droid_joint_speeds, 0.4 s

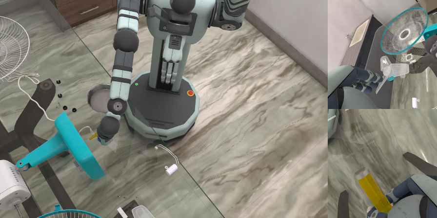R joints 106 -9 -7 48 13 -68 -57, 567 -239 59, -48 -66 -58, 37 44 -82, 0, tips 15 34 103, 15 41 103, 5 39 51, -9 36 47. L joints 157 -3 63 73 72 -36 -15, 484 -16 423, 0 0 -100, -100 0 0, 81, tips 13 10 103, 18 -89 104, 3 -89 105, -11 -90 102. Torso joints 637. Camera 1059 -27 1133, -51 3 -86, -13 99 11

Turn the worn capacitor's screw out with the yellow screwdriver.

[-0.67, -0.04, -0.58, -1.16, -0.21, -0.91, 0.13, 1.00, 0.000, 0.000, 0.000, 0.000, 0.000, 0.000, 0.000, 0.000, 0.000, 0.000, 0.000, 0.000, 0.00, 0.00, 0.00, 0.00, 0.00, 0.00, 0.00, 0.00, 0.000, 0.000, 0.000, 0.000, 0.000, 0.000, 0.000, 0.000, 0.000, 0.000, 0.000, 0.000, 0.000]
